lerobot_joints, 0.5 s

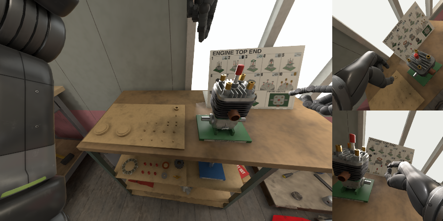R joints -17 117 38 122 -104 24 -110, 528 -193 179, 29 49 -82, 92 9 38, 0, tips 33 78 94, 29 110 121, 5 40 64, -10 38 59, -22 37 55. L joints 151 22 -97 72 103 -91 48, 527 95 371, 0 0 -100, -100 3 0, 17, tips 15 -24 124, 15 -69 125, 7 -43 74, -10 -40 66, -21 -40 59. Torso joints 170. Base. Head 25 30. Camera 168 37 409, 68 37 -64, 41 -91 -8
{"right_j1.pos": -17.5, "right_j2.pos": 117.1, "right_j3.pos": 37.5, "right_j4.pos": 121.6, "right_j5.pos": -103.9, "right_j6.pos": 23.8, "right_j7.pos": -110.3, "right_grip.pos": 0, "right_thumb_x.pos": 32.6, "right_thumb_y.pos": 77.8, "right_thumb_z.pos": 94.4, "right_index_x.pos": 29.2, "right_index_y.pos": 109.7, "right_index_z.pos": 121.1, "right_middle_x.pos": 5.3, "right_middle_y.pos": 39.8, "right_middle_z.pos": 64.4, "right_ring_x.pos": -9.8, "right_ring_y.pos": 38.0, "right_ring_z.pos": 58.8, "right_little_x.pos": -21.9, "right_little_y.pos": 37.1, "right_little_z.pos": 54.9, "left_j1.pos": 151.0, "left_j2.pos": 22.5, "left_j3.pos": -96.9, "left_j4.pos": 72.3, "left_j5.pos": 102.8, "left_j6.pos": -91.5, "left_j7.pos": 47.9, "left_grip.pos": 18, "left_thumb_x.pos": 14.9, "left_thumb_y.pos": -24.2, "left_thumb_z.pos": 124.4, "left_index_x.pos": 15.1, "left_index_y.pos": -69.4, "left_index_z.pos": 125.4, "left_middle_x.pos": 6.7, "left_middle_y.pos": -43.0, "left_middle_z.pos": 73.7, "left_ring_x.pos": -10.0, "left_ring_y.pos": -39.9, "left_ring_z.pos": 65.9, "left_little_x.pos": -21.2, "left_little_y.pos": -39.5, "left_little_z.pos": 59.4, "t1.pos": 169.6, "forward.pos": 0.0, "left.pos": 0.0, "turn_left.pos": 0.0, "pan.pos": 25.0, "tilt.pos": 30.1}

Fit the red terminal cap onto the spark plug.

{"done": true}
